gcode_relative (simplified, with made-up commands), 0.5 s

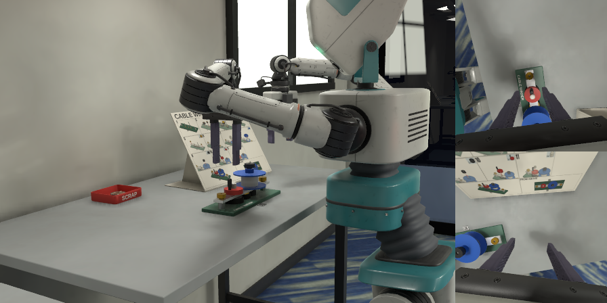R 467 -248 168, 0 0 -100, -24 -97 0, 80. L 436 120 149, 1 0 -100, 100 8 1, 55. Base. Camera -409 1271 394, 58 -80 -15, -81 -59 -2

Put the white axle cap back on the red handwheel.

T2 G91 G1 X-9.8 Y112.8 Z18.7 A-0.2 B-0.2 C0.1 S84.3
